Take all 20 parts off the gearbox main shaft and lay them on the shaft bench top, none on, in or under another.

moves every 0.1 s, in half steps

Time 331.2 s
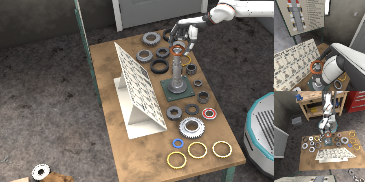C549 R522806578459582460431500572043t521523677i522609678m509564589r486560580l469559572e674785594

R520448470
R533478446
R544510426
R549534416
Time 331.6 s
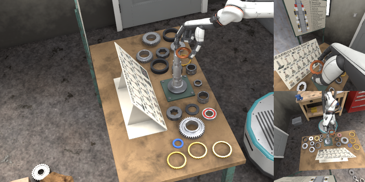C549 R529804565459582460431500572043t521523677i522609678m509564589r486560580l469559572e677784593

R550554415
R548560420500500500500
R547566423
R544568426
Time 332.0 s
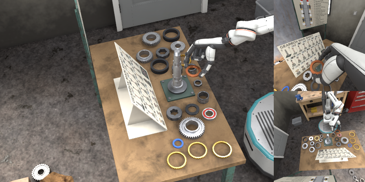C549 R539818548458582461431499573043t521523677i522609678m509564589r486560580l469559572e686782592

R544570426499500498500
R546572426
R544568426
R544570426499500498500
